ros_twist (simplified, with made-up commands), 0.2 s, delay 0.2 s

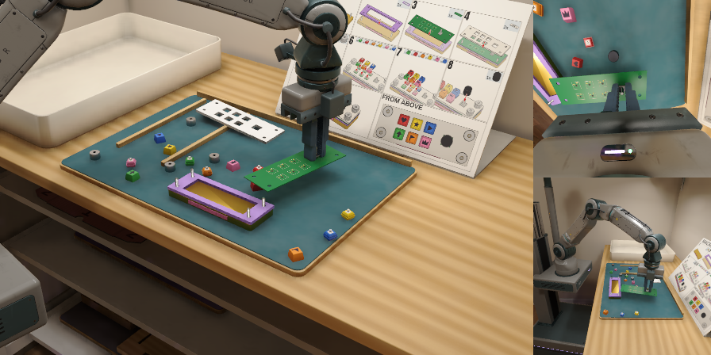R 602 -274 848, 0 0 -100, 100 -4 0, 11. Camera -167 -991 1428, 58 63 -52, 73 -68 0

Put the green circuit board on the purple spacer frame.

twist: {linear: {x: -0.220, y: 0.009, z: 0.005}, angular: {x: -0.02, y: 0.02, z: -1.91}}
gripper: {position: 0.006}
